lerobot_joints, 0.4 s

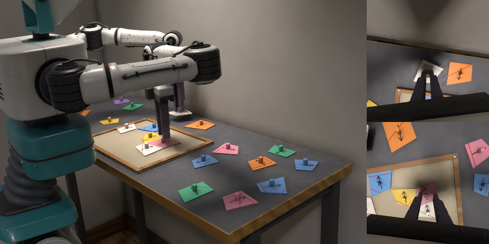R joints 92 20 -92 105 -88 88 -82, 391 -27 46, 0 0 -100, -22 -98 0, 32. L joints 97 24 -102 69 -81 84 -114, 569 157 47, 0 0 -100, 38 -93 0, 11. Torso joints 330. Base. Camera -228 -1142 515, 50 80 -33, 83 -55 -8
{"right_j1.pos": 92.1, "right_j2.pos": 19.6, "right_j3.pos": -92.2, "right_j4.pos": 105.4, "right_j5.pos": -88.4, "right_j6.pos": 87.8, "right_j7.pos": -81.6, "right_grip.pos": 25, "left_j1.pos": 96.6, "left_j2.pos": 24.1, "left_j3.pos": -101.5, "left_j4.pos": 69.1, "left_j5.pos": -81.3, "left_j6.pos": 83.9, "left_j7.pos": -113.8, "left_grip.pos": 9, "t1.pos": 329.9, "forward.pos": 0.0, "left.pos": 0.0, "turn_left.pos": 0.0}

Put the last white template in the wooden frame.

{"right_j1.pos": 94.5, "right_j2.pos": 31.3, "right_j3.pos": -93.3, "right_j4.pos": 106.6, "right_j5.pos": -86.4, "right_j6.pos": 87.8, "right_j7.pos": -92.4, "right_grip.pos": 25, "left_j1.pos": 98.4, "left_j2.pos": 18.5, "left_j3.pos": -99.9, "left_j4.pos": 73.3, "left_j5.pos": -80.2, "left_j6.pos": 85.5, "left_j7.pos": -124.7, "left_grip.pos": 0, "t1.pos": 330.4, "forward.pos": -0.2, "left.pos": 0.0, "turn_left.pos": 0.0}
